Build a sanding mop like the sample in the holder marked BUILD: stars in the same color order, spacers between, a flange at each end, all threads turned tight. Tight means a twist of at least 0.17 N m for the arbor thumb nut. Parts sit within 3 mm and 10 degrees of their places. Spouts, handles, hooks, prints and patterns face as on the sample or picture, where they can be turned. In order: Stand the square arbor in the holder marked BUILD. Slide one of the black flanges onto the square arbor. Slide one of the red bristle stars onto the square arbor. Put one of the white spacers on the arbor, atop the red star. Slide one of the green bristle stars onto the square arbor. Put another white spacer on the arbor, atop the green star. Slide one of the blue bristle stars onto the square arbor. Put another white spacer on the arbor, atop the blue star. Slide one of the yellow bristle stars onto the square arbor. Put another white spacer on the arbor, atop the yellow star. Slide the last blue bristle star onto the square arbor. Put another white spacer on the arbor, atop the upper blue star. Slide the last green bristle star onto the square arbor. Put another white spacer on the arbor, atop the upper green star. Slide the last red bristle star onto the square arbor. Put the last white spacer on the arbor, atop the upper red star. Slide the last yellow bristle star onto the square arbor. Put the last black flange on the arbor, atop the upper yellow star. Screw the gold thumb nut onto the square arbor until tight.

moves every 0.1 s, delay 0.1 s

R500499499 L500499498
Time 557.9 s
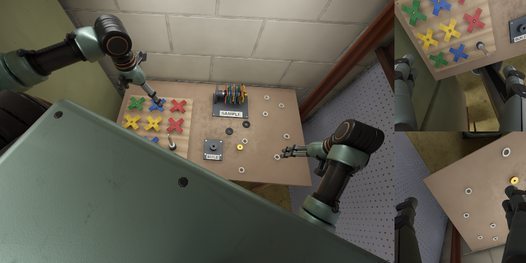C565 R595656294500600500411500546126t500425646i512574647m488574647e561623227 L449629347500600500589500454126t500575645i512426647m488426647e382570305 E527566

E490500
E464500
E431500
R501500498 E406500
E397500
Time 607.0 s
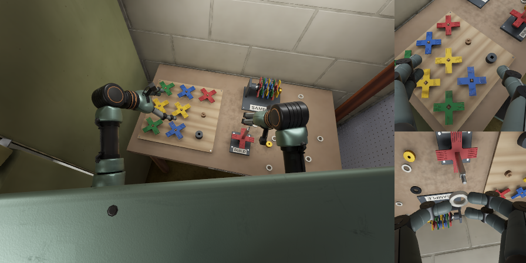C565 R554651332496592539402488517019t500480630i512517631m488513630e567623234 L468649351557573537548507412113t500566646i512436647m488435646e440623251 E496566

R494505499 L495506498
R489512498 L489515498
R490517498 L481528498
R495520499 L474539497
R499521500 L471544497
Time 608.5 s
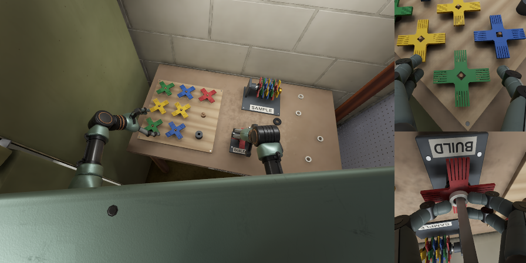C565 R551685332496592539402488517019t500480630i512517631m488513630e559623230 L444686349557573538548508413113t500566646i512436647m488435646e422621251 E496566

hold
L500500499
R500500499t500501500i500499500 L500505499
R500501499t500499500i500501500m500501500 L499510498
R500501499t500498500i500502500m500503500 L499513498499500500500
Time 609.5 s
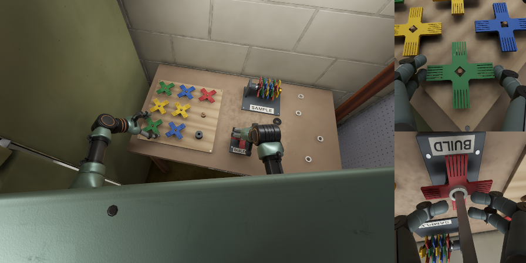C565 R551682332496592539402488517029t500475630i512523631m488519630e559623230 L444692349557573537549507413097t500558646i512445647m488443646e423621254 E496566

R503446501500509500500i500501500m500503501 Lt500500501i500499500m500505501
R508448503500510499500 Lt500495502i500501501m500506502
R523459509500511499500t500501500 Lt500492502
R538472515500511500500 Lt500488500i500507500m500509500
R547486519499510500500 Lt500490500m500511500
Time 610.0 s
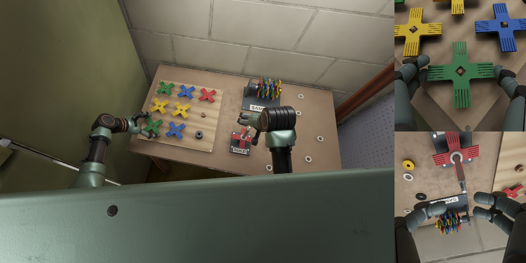C565 R556656334503592540406489533035t500473629i512526631m488525631e562623235 L445692349557573537549507413096t500559646i512448647m488444647e424621254 E496566

R552495521499509500500 Lt500492500
R551499521500508500500 Li500503500m500514501
R547498519501508500500
R536498514501507500500 Lt500492500i500501500m500513501
R523499508500504500500
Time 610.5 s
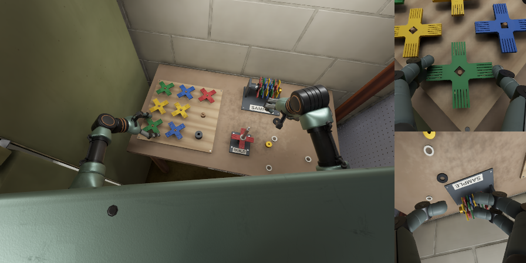C565 R579653344509592538412489547034t500474629i512526631m488525631e594615247 L444692349557574537548507413092t500557646i512454647m488443646e423621253 E496566

R511499504500502500500
L499498499
L500490499
L501480499500499500500
L506466500500494500500
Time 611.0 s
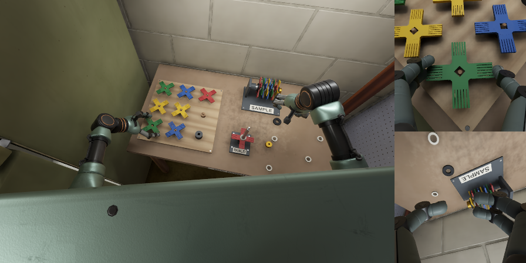C565 R588653348511592537415489552034t500474629i512526631m488525631e600612249 L444690349557573537548507413091t500557645i512454647m488443646e423621253 E496566

L512454501500489500500
L516449501500486499500
L518448502501484499500
L519447503501483500500
L518450504500483500500
